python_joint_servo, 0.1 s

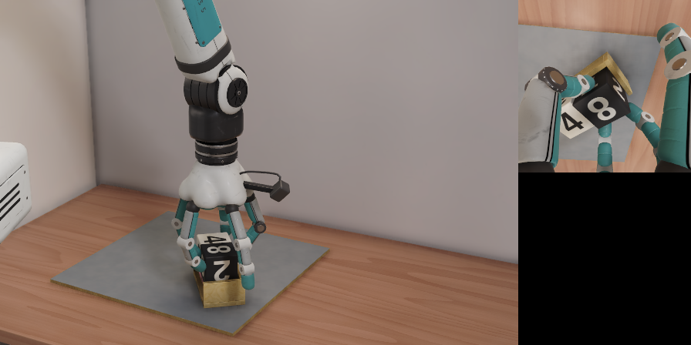R joints 32 45 109 1 26 -140, 478 -256 75, 1 1 -100, -30 95 1, 49, tips 0 -32 146, 89 -29 145, 19 26 146, -19 27 146, -90 -29 145. Torso joints 764. Base. Camera -652 -427 618, 94 9 -34, 10 -100 1
arm.servo_j([0.555, 0.783, 1.904, 0.022, 0.452, -2.451])
arm.gripper.move(0.049)
arm.move_thumb(0.000, -0.032, 0.146)
arm.move_index(0.089, -0.029, 0.145)
arm.move_middle(0.019, 0.026, 0.146)
arm.move_ring(-0.019, 0.027, 0.146)
arm.move_little(-0.090, -0.029, 0.145)
torso.move(0.764)
base.move(0.000, 0.000, 0.000)

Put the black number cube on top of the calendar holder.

arm.servo_j([0.557, 0.794, 1.900, 0.023, 0.442, -2.453])
arm.gripper.move(0.034)
arm.move_thumb(0.000, -0.022, 0.142)
arm.move_index(0.090, -0.029, 0.145)
arm.move_middle(0.015, 0.018, 0.143)
arm.move_ring(-0.016, 0.019, 0.144)
arm.move_little(-0.089, -0.029, 0.145)
